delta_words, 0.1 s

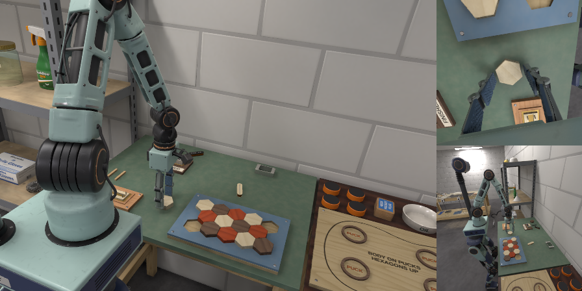R -123 634 825, 0 100 -1, -23 -1 -97, 63. Base. Camera 657, 4 47 88, 100 -8 0

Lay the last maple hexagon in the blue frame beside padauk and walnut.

R down 1 tipaway 0 B500500500
